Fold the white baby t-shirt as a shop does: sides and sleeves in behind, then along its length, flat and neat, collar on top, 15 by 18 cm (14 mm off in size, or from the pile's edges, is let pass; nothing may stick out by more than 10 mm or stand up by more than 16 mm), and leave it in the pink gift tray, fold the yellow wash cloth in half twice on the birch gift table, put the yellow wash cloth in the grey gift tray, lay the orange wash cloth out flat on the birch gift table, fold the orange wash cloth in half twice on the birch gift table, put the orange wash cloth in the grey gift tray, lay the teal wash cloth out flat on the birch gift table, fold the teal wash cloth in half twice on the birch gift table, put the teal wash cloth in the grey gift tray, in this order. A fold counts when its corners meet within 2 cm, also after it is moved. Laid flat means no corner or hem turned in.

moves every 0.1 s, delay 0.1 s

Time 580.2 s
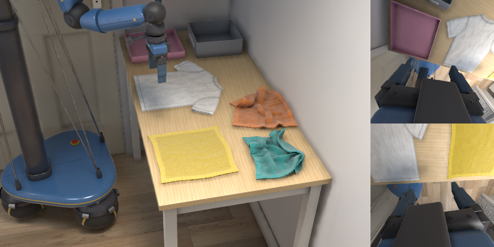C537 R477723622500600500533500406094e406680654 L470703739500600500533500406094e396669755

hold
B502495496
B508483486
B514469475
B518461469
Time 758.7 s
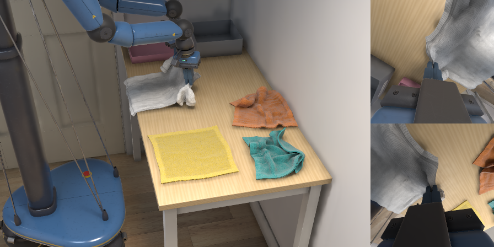C537 R506752655510599502595491470004e432674616 L497752700511599502418510444003e413675702

L500500500
hold
hold
hold
L500499500
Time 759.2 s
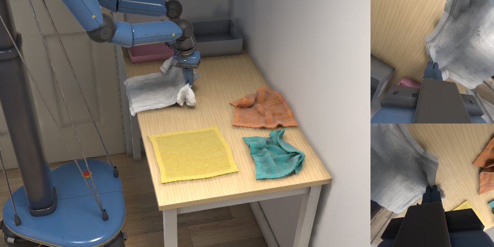C537 R506752655510599502595491470004e432674616 L497752700511599502418510444003e413675702

hold
R500499500e499506499 Le500506500
Re498511499 Le499510500
Re497514499 L500499500e498513500
Re498515499 Le498515500
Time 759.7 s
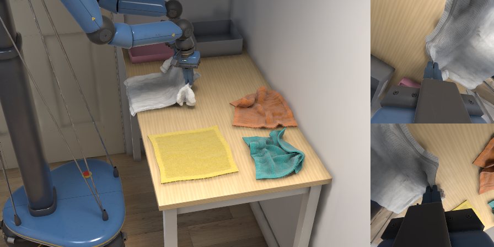C537 R506752655510599502595491470004e431678616 L497752700511599502418510444003e412679702

Re498517499 Le498517500
Re498519499 Le498519500
Re498520499 Le499520500
Re499521499 Le499520500
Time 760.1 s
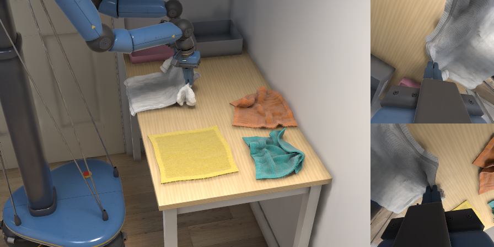C537 R506752655510599502595491470004e430684615 L497752700511599502418511444003e411685702

Re499521500 Le500520500
Re500521500 Le501520500
Re500520500 Le501520500
Re501520501 Le502519500
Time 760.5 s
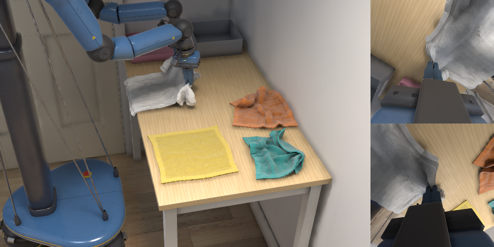C537 R506752655510599502595491470004e429693615 L497752700511599502418510444003e411694702

Re501519501 Le502519500
Re502517501 Le503517500
Re502515501 L500500500e503514500
R500500500e502512501 Le502511500
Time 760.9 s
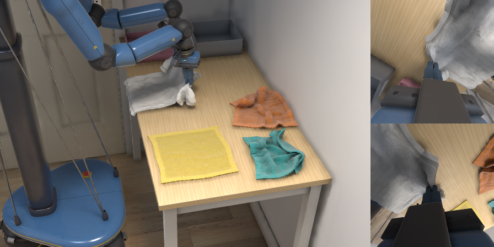C537 R506752655510599502595491470004e430701615 L497752700511599502418510444003e411702702

Re501509501 Le502509500
L499501500
hold
hold
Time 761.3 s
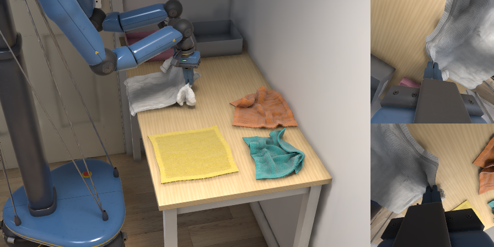C537 R506752655510599502595491470004e430705616 L497752700511599502418510444003e412706702

hold
L500500500
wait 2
R501503501 L501502500500500501500
R502505502499500500500 L502505501501500501500
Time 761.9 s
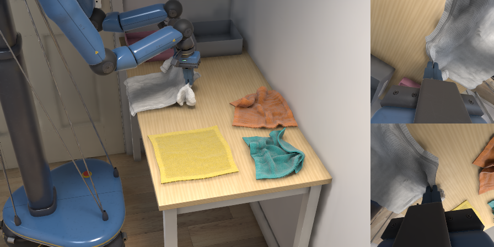C537 R506752655510599502595491470004e430705616 L497752700511599502418510444003e412706702

R504507502498500501500 L504507502502499501500
R505510502497500501500 L506509503502499502500
R507511503496500500500 L508511503502500502500
R508512503496500500500 L508512503503500502500
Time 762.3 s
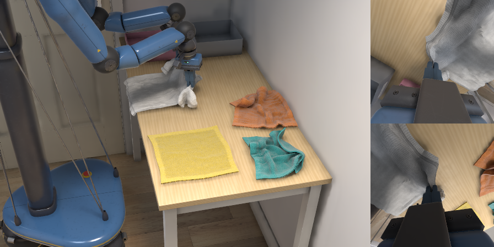C537 R508757656509600498595490470004e433703618 L500757701508600505418509444003e415704702

R508512503497501501500 L508511503503500502500
R509512502497501501500 L509511503503500502500
R509511502 L509512502502500502500
R509511502499500500500 L509512501
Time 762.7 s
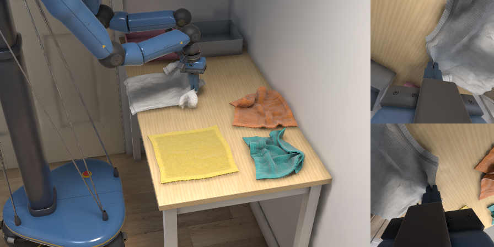C537 R512762657508599493595490470004e438700621 L503762702504599510417509444003e421702701

R510511501 L510511501
R511511501500500501500 L510511502500499501500
R511510501 L511509502
R512508502501499501500 L512508501499500500500
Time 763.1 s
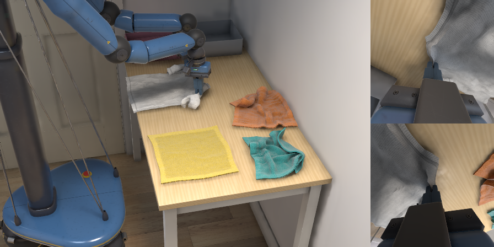C537 R516767657507599493595491469004e442697623 L507767703503599510418508444003e426699701

R512507502502499501500 L513506501498500500500
R513505502502500501500 L513505502497500500500
R513504502502500501500 L512504502497500500500
R512503502502500501500 L511503502498500500500
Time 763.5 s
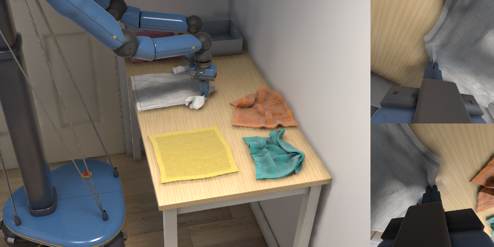C537 R522770658505600495595493470004e449692625 L513770703502600507418506443003e433694702

R509502501502500501500 L510502501498500500500
R507501501e509494502 L507501501
hold
L500500500
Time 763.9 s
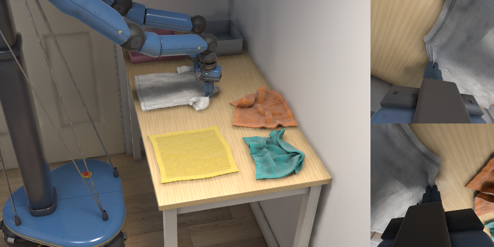C537 R526771659504600497595495470004e455687626 L517771704502600504418504443003e438690703

L500499500
hold
R500500500500500500522 L500500500500500500523
hold
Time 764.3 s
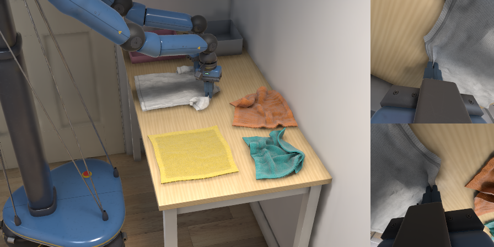C537 R526771659504600497595495470004e455688626 L517770704503600504418505443003e439690703

hold
hold
hold
hold
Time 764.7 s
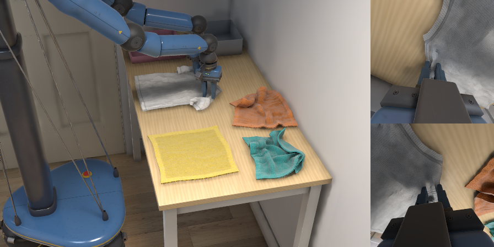C537 R526771659504600497595495470026e455687626 L517770704503600504418505443023e439690703

hold
hold
R502495499502500500500 L501495501498500499500
R504491499504501499500 L502491502497500498500
R506487497504504498500 L504487505498496497500
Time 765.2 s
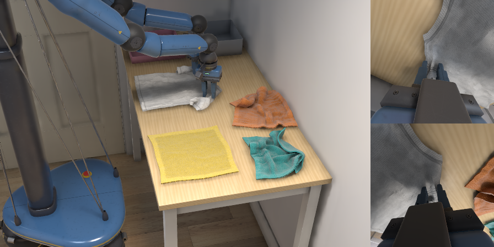C537 R526770659504600498595495470026e455688626 L517770704503600503418504443026e438690703

R508484495502507497500 L506484508499492496500
R509481493502508496500 L506481510499490495500
R506480491502509496500 L502481510499488495500
R502478490502509496500 L499479510500487496500
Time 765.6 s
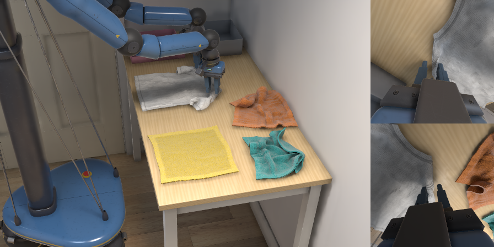C537 R530763657509600502592493461026e453691623 L520763707509600501424508435026e435693705

R500477489501508496500 L496478510500488497500
R498479489501508497500 L494478509499489497500
R496482491502507498500 L492481507499490497500
R495486493501505499500 L493485505499492498500
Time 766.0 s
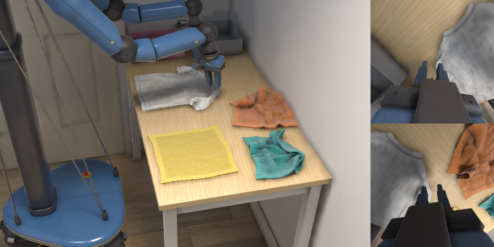C537 R530753652515599503585489449026e448696619 L518754712514599502438511422026e430697706

R496489494500504499500 L494489504499494499500
L497494502500497499500
hold
hold
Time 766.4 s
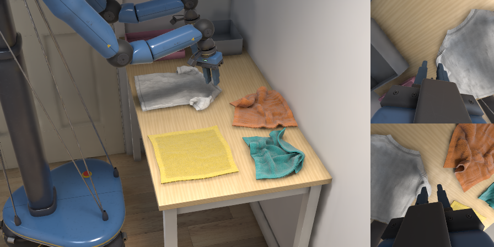C537 R528749649517599503582488444026e445698617 L516749713517599503446512417026e427699707

R500499500
hold
R499500501500499500534 L499499500500500500497
R496501503500497500500 L498500498500502501500
R493502505500495501500 L496501496500504501500
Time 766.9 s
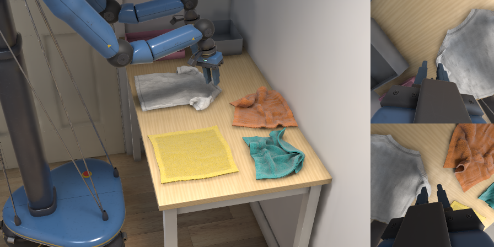C537 R528749650517599503582488445026e445698617 L516749713517599503446512417026e427699707

R489504508499492501500 L494503494501507501500
R485507511498489502500 L491504492501509502500
R483509513498487502500 L490506490501511502500
R482510513498486502500 L490508489501512502500
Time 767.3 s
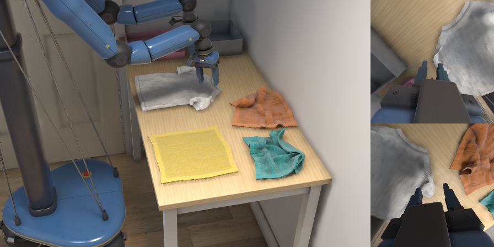C537 R524751653515599504588489455061e443699618 L513750711515599503437511423026e425700706

R481511513497485503500 L490510489501512503500
R482511512497485503500 L490510489501512503500
R483512512498485503500 L490511490501512503500
R483513511498485503500 L490512490501512503500
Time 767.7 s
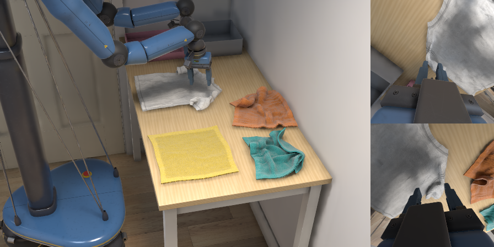C537 R516756659510599502597491476060e440700620 L509754706511599502424510436023e422701704

R483513511498485503500 L490513489500511503500
R483513511498486503500 L491514489500511504500
R483514510499486503500 L492515489500511505500
R484515509499486503500 L492517489500511505500
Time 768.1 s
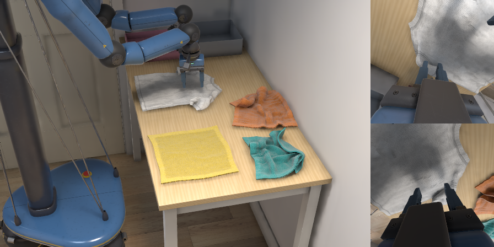C537 R509762664505600501600495499060e437701622 L504760701506600501413506450023e421702703

R489517507499487503500 L493519491499509504500
R493518504499489503500 L495519495499507503500
R497517502 L497517498
R499516500 L498514500
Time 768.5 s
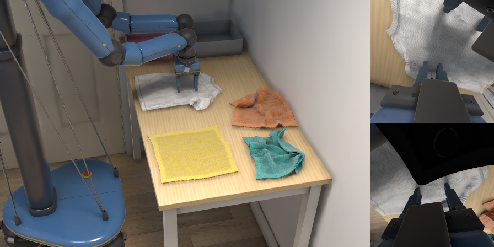C537 R503770667500600500598500519060e437700624 L502769698500600500407500464023e422701702

R500510500 L500508503
L502502507
L503500512
L505500517
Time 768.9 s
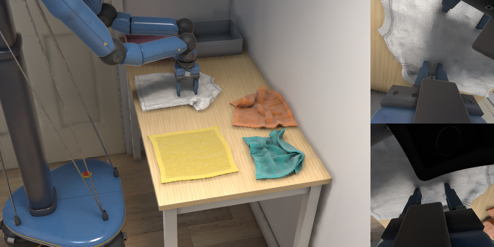C537 R503773667500600500598500519060e438700624 L501772699500600500407500464023e423701702

L506500520
L505500521
L505500522500500500497
L506500522
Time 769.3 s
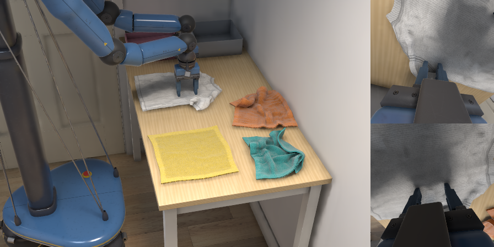C537 R503773667500600500598500519060e438700624 L504772707500600500407500464023e425700705

L506500522
L505500523501500500496
L505500522
L504500522500500500503
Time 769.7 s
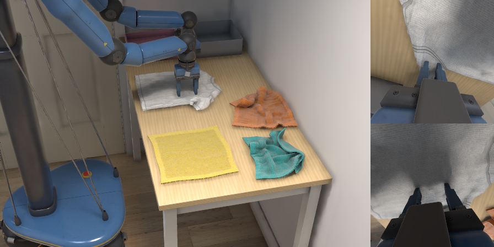C537 R503773667500600500598500519060e438700624 L506772717500600500407500464019e428698709

R499502499500500500500 L503500524
L502500525
L501500525
L500499522
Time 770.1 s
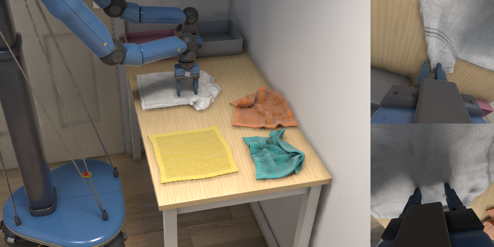C537 R503773667500600500598500519060e438700624 L508772727500600500407500464019e431695714

L500493516
L500487508
L499483501501501499500
L499481497501502498500
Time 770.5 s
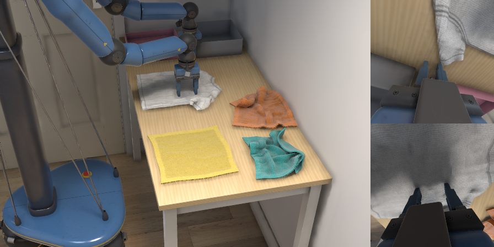C537 R503773667500600500598500519060e438700624 L508769734500600500407500464022e432694717

L499481491501503498500
L498484487500504498500
L498487484500504498500
L498489483501503498500
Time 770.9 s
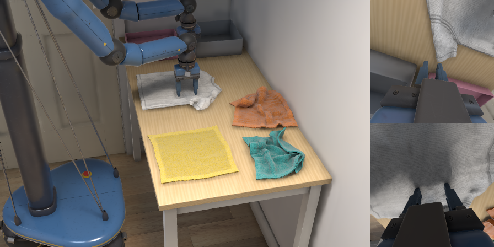C537 R503773667500600500598500519060e438700624 L507761731503600501405503468022e427698714

L498491484501502498500
L499495488500502499500
L500498493
hold
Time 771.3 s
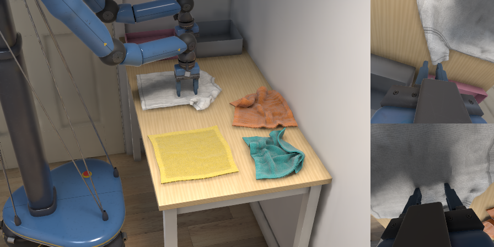C537 R503773667500600500598500519060e438700624 L506757725506600501404506472022e424700711

hold
hold
R500498499 L499500494500500500538
R500494499 L499500486500501501500
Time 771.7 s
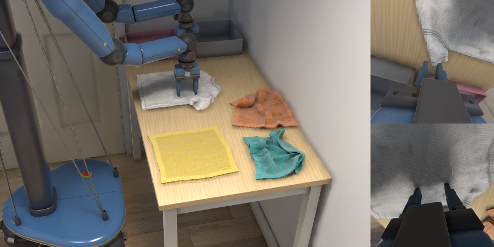C537 R503773667500600500598500519060e438700624 L506757724506600501404506472022e424700711

R501490499 L498502478500502502500
R502488498 L498503473500503502500
R504490497500502500500 L497506469499504502500
R506494496500504500500 L498507467499504502500
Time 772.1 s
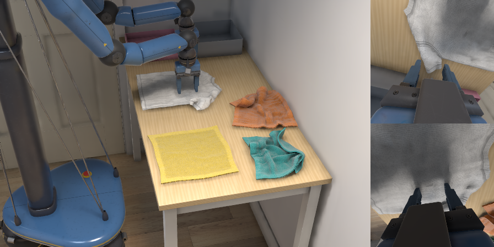C537 R504769666500600500598500519060e437701623 L505759714503600501403503475060e423701708

R509496496500505500500 L498509467500503503500
R510498495500506500500 L499511469500503503500
R512499494500506500500 L499514473
R512499493500505500500 L499515476
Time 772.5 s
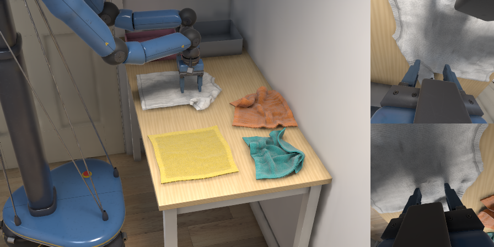C537 R508768664500600500599500511060e440699623 L504763700499600501402499480060e425700703

R510499494500504500500 L500513482
R507499496 L500510488
R504499498500501500500 L500505494
hold
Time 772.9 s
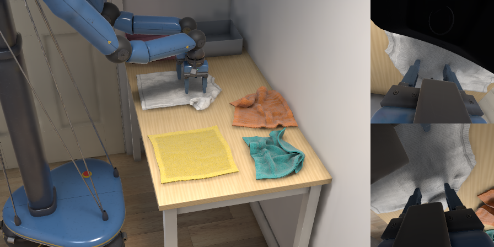C537 R512767662500600500600500506060e443697623 L504769693499600501402499480060e426700700

hold
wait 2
R500501500500500500497 L500501500
R500503500 L500503500
R500505500 L500505499
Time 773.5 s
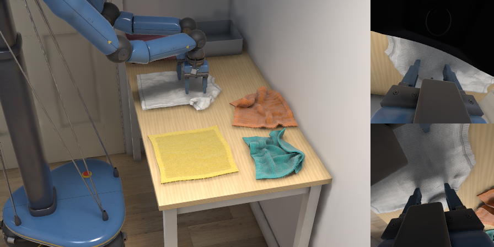C537 R512768662500600500600500506060e443697623 L504769693499600500402500480060e426699699

R500507500 L500506499
R500507500500500500497 L500507499
R501506500 L500507499
R500505500500500500497 L499505500
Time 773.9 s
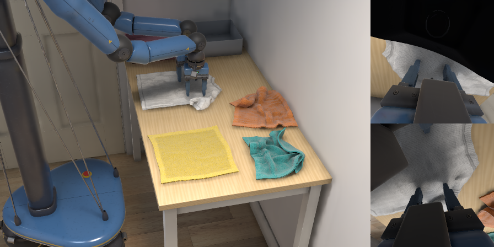C537 R512770662500600500600500506054e444697624 L504772692499600500402499480060e426699699

R500504500 L500503500
R501502497500500500497
R502500493 L499501500
R504500488500500500497
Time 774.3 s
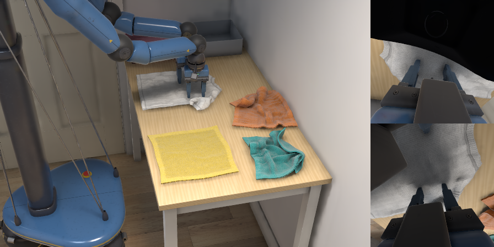C537 R513772661499600500600501506048e444697623 L504773692500600500402500480060e427699699

R505500484
R506500481500500500497
R506500479
R507500479500500500497
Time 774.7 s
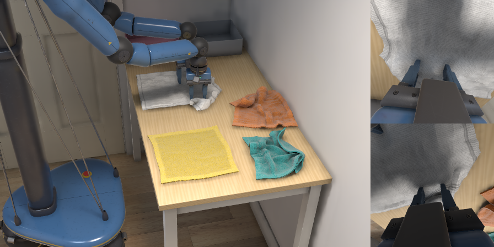C537 R515772655499600500600501506042e445697621 L504773692500600500402500480060e426699699

R507500479
R508500480500500500497
R509501480
R510500480500500499497
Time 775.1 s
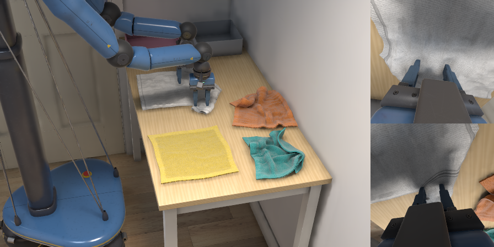C537 R518772646499600500600501506036e445698617 L504773692500600500402500480060e426699699

R510500480
R510500480499500500497
R510500479
R510500478500500500497
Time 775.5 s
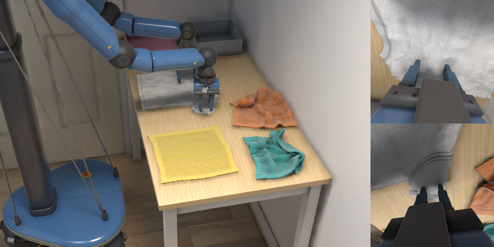C537 R522773637500600500600500506030e447697613 L504773692500600500402500480060e426699699

R509500477
R508499480
R506497485
R502488491500501500500
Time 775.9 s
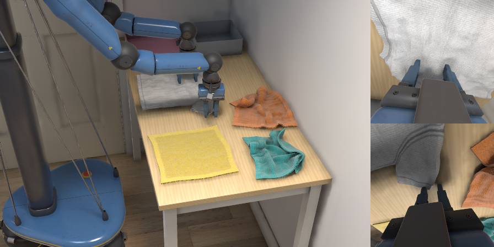C537 R526773627500600500600500506027e450696610 L504773692500600500402500480060e426699699

R498480495500502499500
R495479499500504498500
R493481501500507498500
R491482504501508497500
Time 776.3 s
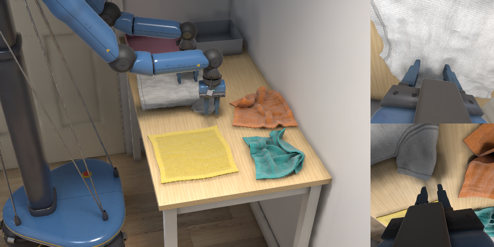C537 R526766625501600501600499503027e447699608 L504773692500600500402500480060e426699699

R488483505501508497500
R487485507501507497500
R487487508501507498500
R489491507501505498500
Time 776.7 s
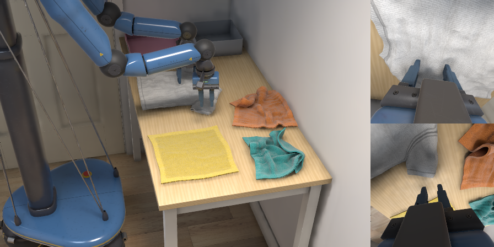C537 R521758627506600501599494491027e439703608 L504773692500600500402500480060e426699699

R492494506501503499500
R495497504500502500500
hold
hold
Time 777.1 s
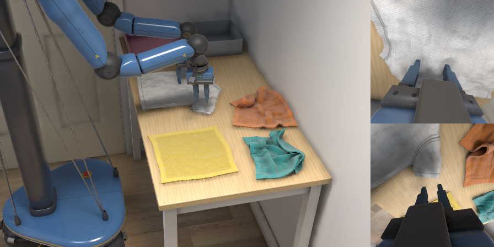C537 R517755630508600502598492485027e435705608 L504773692500600500402500480060e426699699

hold
R498500500500501500500 L500493499500498500500
R496500501 L501486497500495500500
R493500502500502500500 L502483496500492500500
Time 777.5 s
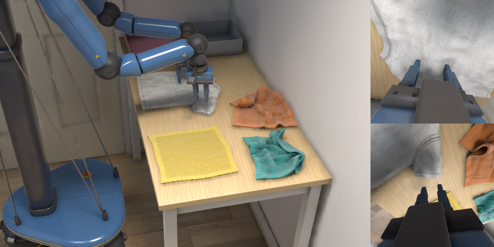C537 R516755630508600502598492484027e435705608 L504771692500600500402500478060e426699699

R490500502500504500500 L503484495500490500500
R488501502500504501500 L503489494500488500500
R487502502500504501500 L503494493499487500500
R487501503500505501500 L503497493499486500500
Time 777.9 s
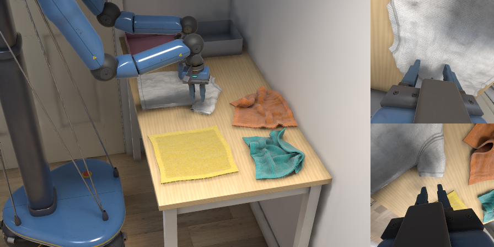C537 R513756630508600501598493479027e432706608 L506766690500600500406500465060e427699698

R486502503500505501500 L503497493500486500500
R487502503500504500500 L503497494500486500500
R487501503501504500500 L502497494500486500500
R487501503501505501500 L502497494500486500500
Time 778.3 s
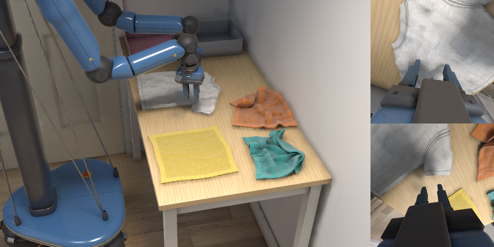C537 R506756632507600501596493472027e426709607 L507764687500600500418500443060e428698697

R487501503500505501500 L503498493500486500500
R487501503500504501500 L503498493500486500500
R487502503500504501500 L502498494500486500500
R487502503500505501500 L502498494500486500500
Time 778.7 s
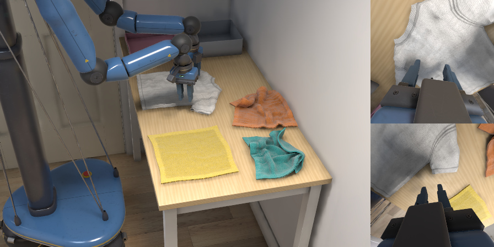C537 R501757633506600501594495466027e423710607 L508764684500600500430500429060e429697696

R486501502500505500500 L503497494500485500500
R487500502500504500500 L503497494500486500500
R487501503500504501500 L502498494500486500500
R487502503500505501500 L502499494500486500500
